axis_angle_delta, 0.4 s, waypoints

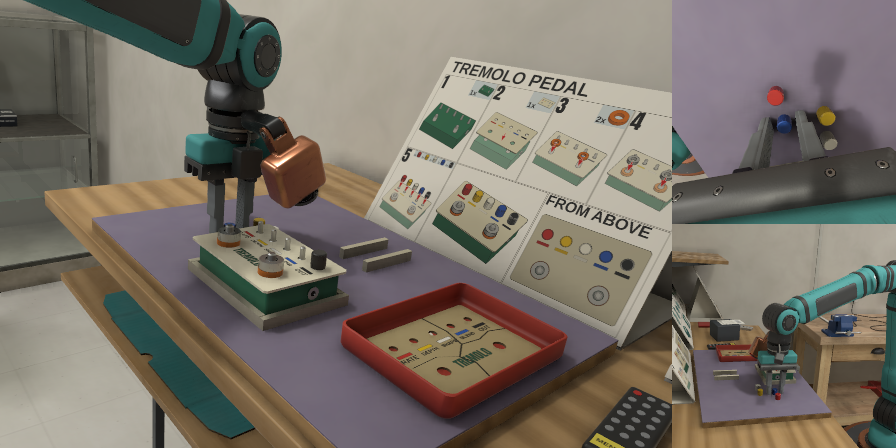R 633 298 33, 0 0 -100, 99 14 0, 28. Camera 354 -377 312, 52 78 -34, 85 -52 11

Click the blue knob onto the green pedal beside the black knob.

position: 0.0 0.0 0.5; rotation: -0.66 0.75 0.00 0.1; gripper: 0.0
